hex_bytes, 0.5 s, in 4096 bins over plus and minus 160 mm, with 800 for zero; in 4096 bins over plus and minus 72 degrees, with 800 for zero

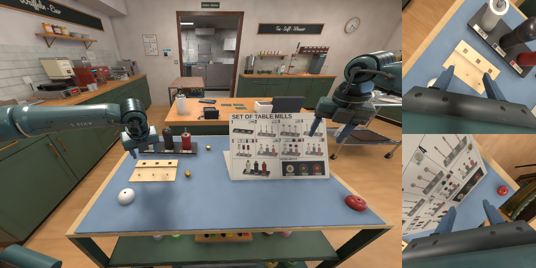R 413 231 381, 10 99 14, 83 0 -56, 62. L -219 330 416, -16 93 34, 89 -1 46, 66. Base. Camera 1311, 0 51 86, 100 0 0

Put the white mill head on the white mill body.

8008008008008008006EA4064208B68257FA7A25E5800800800
